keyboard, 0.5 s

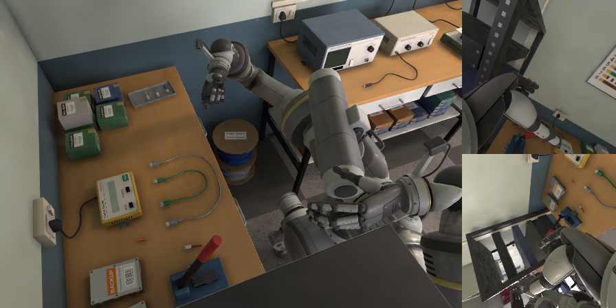R -42 557 626, 18 -46 -87, -41 77 -49, 46, tips 13 -1 103, 13 79 105, 5 36 62, -8 34 56, -18 33 50. L 164 458 281, -79 30 54, 58 7 81, 81, tips 13 10 103, 18 -89 104, 3 -89 105, -11 -90 102, -24 -88 86. Camera 1004, 1 79 61, 100 -1 0

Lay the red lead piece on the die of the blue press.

R> a53 f41 s48 k17 q6 l35 x6 thumb 0 5 -5 index 0 -5 -6 ring 0 1 0
